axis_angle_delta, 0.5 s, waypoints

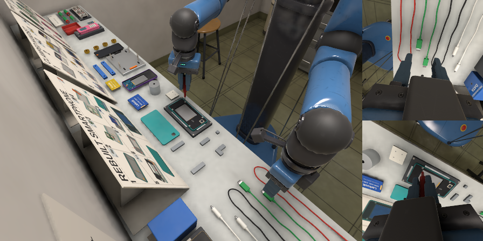R 341 -87 105, 0 0 -100, -63 78 0, 13. L 396 332 102, 0 0 -100, 100 -1 0, 43. Base. Camera 693 349 605, -38 -50 -78, -78 63 -2

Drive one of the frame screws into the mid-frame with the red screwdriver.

right position: 0.0 0.0 -0.4; rotation: 0.00 0.00 1.00 56.9; gripper: 0.0
left position: 0.0 0.1 0.1
base: -0.1 0.0 0.0
